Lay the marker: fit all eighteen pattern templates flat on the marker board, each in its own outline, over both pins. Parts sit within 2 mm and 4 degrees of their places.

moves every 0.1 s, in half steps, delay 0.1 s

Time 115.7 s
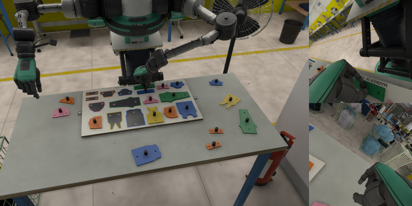C543 R385652431500600500510500401012t515527625i515566625m507544574r490540566l479539560e349610533 L486691495500600500585500447012t515473625i515436626m506456564r490458557l478459551e579619508

L504458500i500499500m500501506l501501505
L520454502500498500500m500500504r500500504
L542462505500494500500m500499504r500500502l500500502
L583478510500490500500m500499503r500500502e564480570
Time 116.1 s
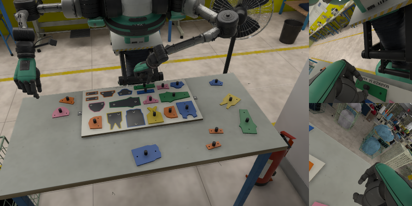C543 R384652431500600500510500401012t515527625i515566625m507544574r490540566l479539560e349610533 L489683496500600500585499447013t515473625i515433626m506457570r490459563l479460557e583616512

L621492516500486500500l500500502e579484604
L641500518500484500500m500500502r500500502e582488630
L645500519500484500500r500501501e566492639
L643500519502484498500m500500501r500501501l500500501e549492635
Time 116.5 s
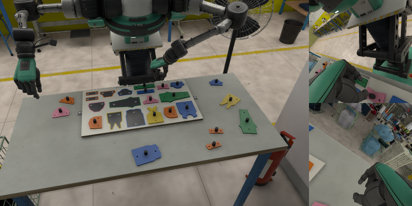C543 R385652431500600500510500401012t515527625i515566625m507544574r490540566l479539560e349610533 L517681499500600499591500458013t515473625i515433626m506457574r490459566l479461559e599613536

L643500519502484498500
L643500519500484498500
L645502519500484498500
L645502519502484498500
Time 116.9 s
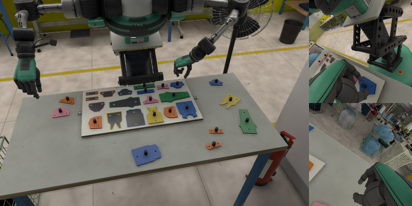C543 R385652431500600500510500401012t515527625i515566625m507544574r490540566l479539560e349610533 L542681502500600499594499467013t515473625i515433626m506457574r490460566l478461560e604612563

L643502517502484498500
L643500517500484498500
L639504516500484498500
L609520515502488498500
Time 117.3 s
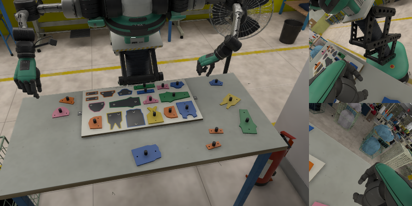C543 R385652431500600500510500401012t515527625i515566625m507544574r490540566l479539560e349610533 L570681506500600499598499478013t515473625i515433626m506457574r490460566l478461560e602611577

L570534508502492498500
L534528504
hold
hold
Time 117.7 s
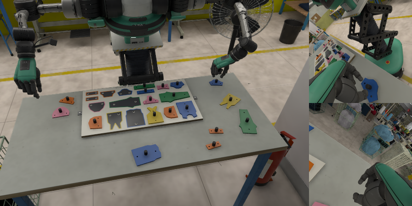C543 R385652431500600500510500401012t515527625i515566625m507544574r490540566l479539560e349610533 L583686508501600500599499483013t515473625i515433626m506457574r490460566l478461560e602611577

hold
hold
L498522500t500497500i500504500
L494540501500500502500t500495500i500506500
